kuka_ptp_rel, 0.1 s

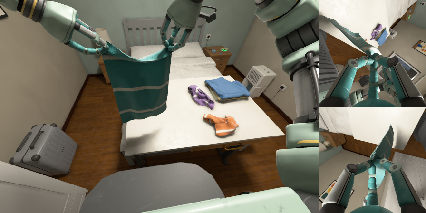R joints 109 32 -69 95 -124 117 53, 543 -107 1373, 37 27 -89, -85 47 -22, 0, tips 0 -6 146, 9 7 147, -6 2 146. L joints 117 47 -90 97 -81 74 24, 541 121 1374, 31 -63 -71, 92 2 38, 0, tips 0 7 148, -2 -7 143, -8 -2 147. Torso joints 507. Base. Head -8 48. Camera 104 -10 1540, 66 -9 -74, -14 -99 0

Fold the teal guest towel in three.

R: PTP_REL {A1 -0.51, A2 -0.26, A3 -0.21, A4 -0.95, A5 -1.00, A6 -1.42, A7 -0.32}
R: GRIP(36.6)
L: PTP_REL {A1 -0.73, A2 -0.63, A3 -0.02, A4 -1.46, A5 -0.51, A6 -0.77, A7 -1.17}
L: GRIP(40.1)
